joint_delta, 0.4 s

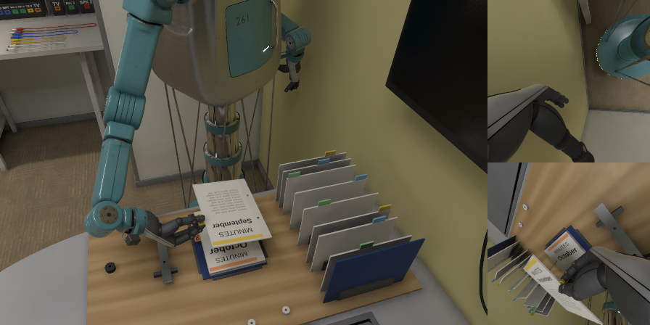R joints -6 23 41 59 80 -97 62, 288 -402 890, 48 87 14, 7 11 -99, 0, tips 15 39 125, 21 54 125, 5 54 126. L joints -46 22 -4 133 1 -103 24, 15 318 888, -80 14 -59, -60 -29 74, 96, tips 15 12 123, 21 -106 124, 4 -106 125. Torso joints 456. Base. Camera 728 -795 1592, -47 59 -66, 77 63 2

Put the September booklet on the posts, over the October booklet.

R501496506453505506489500t502516494i499492497m500495498 B500500500
